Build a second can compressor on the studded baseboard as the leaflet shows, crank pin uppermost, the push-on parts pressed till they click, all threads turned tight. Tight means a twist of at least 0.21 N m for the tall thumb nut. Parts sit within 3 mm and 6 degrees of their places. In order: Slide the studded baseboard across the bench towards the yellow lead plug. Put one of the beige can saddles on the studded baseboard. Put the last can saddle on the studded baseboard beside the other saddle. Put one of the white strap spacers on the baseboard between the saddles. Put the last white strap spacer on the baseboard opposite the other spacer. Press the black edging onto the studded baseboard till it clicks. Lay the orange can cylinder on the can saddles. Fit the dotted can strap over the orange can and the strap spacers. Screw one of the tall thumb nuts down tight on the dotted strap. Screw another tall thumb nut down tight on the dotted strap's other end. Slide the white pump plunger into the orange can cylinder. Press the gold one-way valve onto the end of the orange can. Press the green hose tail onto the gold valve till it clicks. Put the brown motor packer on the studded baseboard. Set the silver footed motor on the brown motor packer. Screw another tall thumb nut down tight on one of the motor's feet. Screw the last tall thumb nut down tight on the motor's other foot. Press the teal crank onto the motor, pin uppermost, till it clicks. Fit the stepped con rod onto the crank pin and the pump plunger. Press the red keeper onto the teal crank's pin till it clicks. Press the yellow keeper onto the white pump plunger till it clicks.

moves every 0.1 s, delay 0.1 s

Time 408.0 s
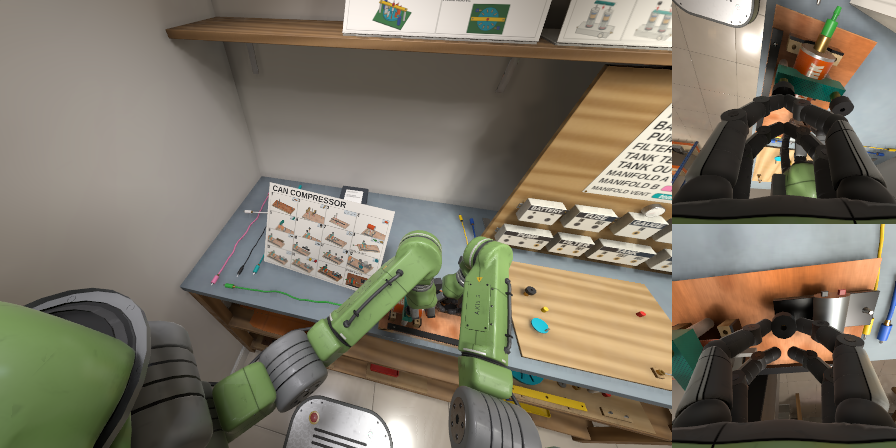C548 R579674323500600500594500466023t518481646i518520646m482508642r482492642e554621250 L552656313526597501499499600000t518504645i518495646m482495646r482505646e478624271

R495499504500543500500t501521491i500470486m500484492r500516492
R494499506500551500500
R495499507500555500500
R497499508500556500500t500521491
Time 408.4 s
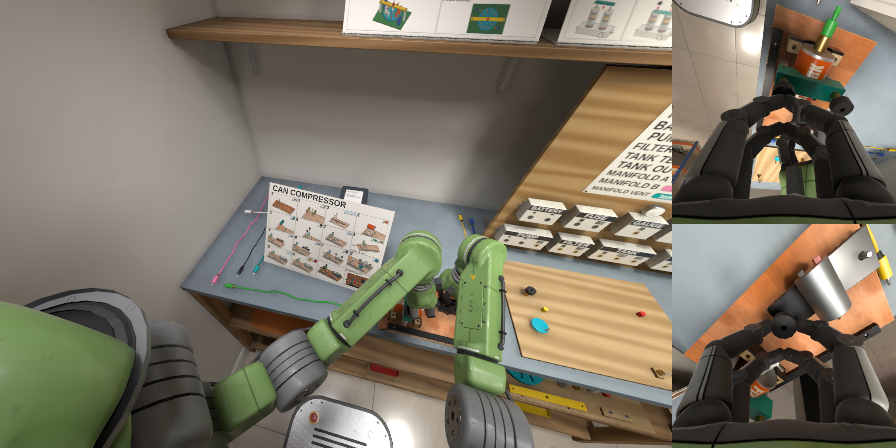C548 R577674324500600500554500416021t519482646i518519646m482505642r482494641e554624252 L552656313526597501499499600000t518504645i518495646m482495646r482505646e478624271

R499499509500556500500
R500499509500556500500
R502499508500556500500
R503499508500556500500
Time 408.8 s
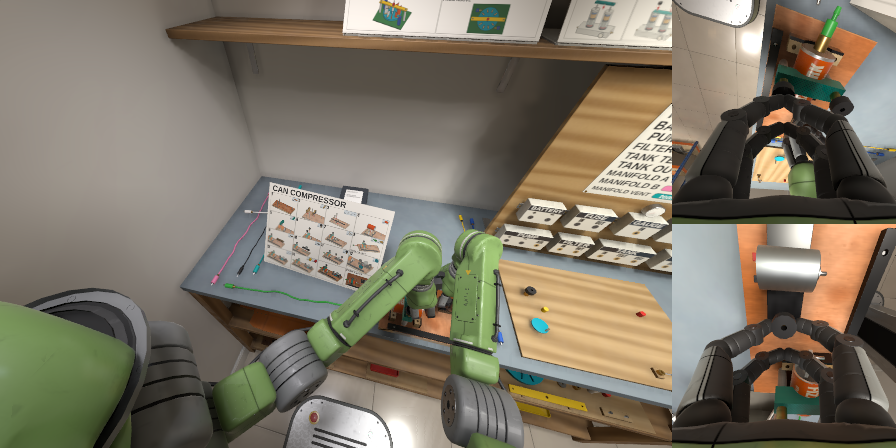C548 R577674328500600500475500403021t518482646i518519646m482505642r482494641e555628256 L552656313526597501499499600000t518504645i518495646m482495646r482505646e478624271

R505500507500556500500
R506499505500556500500
R507499504500556500500
R508500503500556500500
